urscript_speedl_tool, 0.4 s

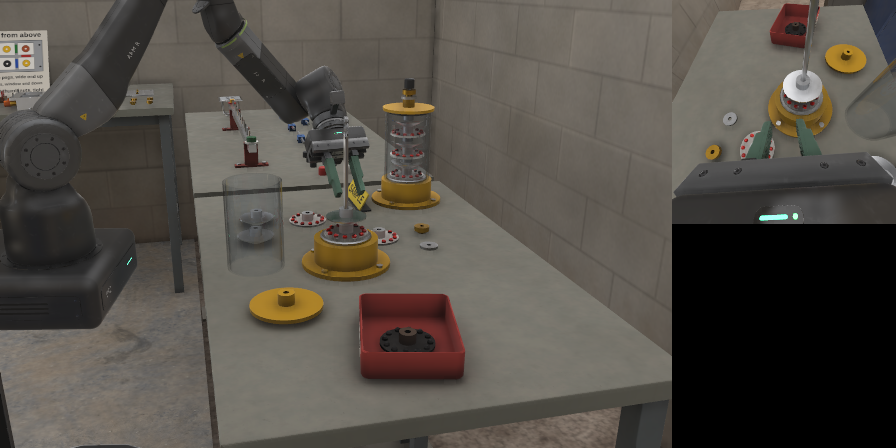R 22 366 1212, 23 71 -67, -94 0 -33, 34. Base. Camera 475, 0 34 94, 100 0 0

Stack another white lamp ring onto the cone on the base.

speedl(in_tool([-0.118, -0.142, 0.038, 0.00, 0.00, 0.00]), a=5)
rq_move(177)
set_base([0.000, 0.000, 0.000])
